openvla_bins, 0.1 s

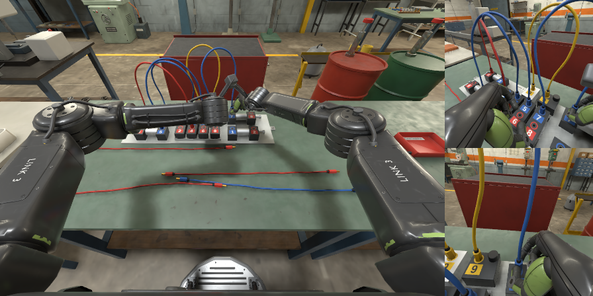R 42 -177 768, -51 40 76, 26 -77 58, 3, tips 20 33 107, 18 57 107, 7 45 63, -10 43 56, -22 42 50. L -44 -117 620, 27 17 95, 82 47 -32, 13, tips 17 -27 106, 17 -67 108, 6 -43 74, -10 -40 66, -21 -39 60. Base. Head 0 49. Camera 525, 0 -66 -75

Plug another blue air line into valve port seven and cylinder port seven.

128 129 130 128 128 128 0 128 128 128 128 128 128 128 128 128 128 128 128 128 128 128 128 128 128 128 128 128 33 128 128 128 128 128 128 128 128 128 128 128 128 128 128 128 128 128 128 128 128
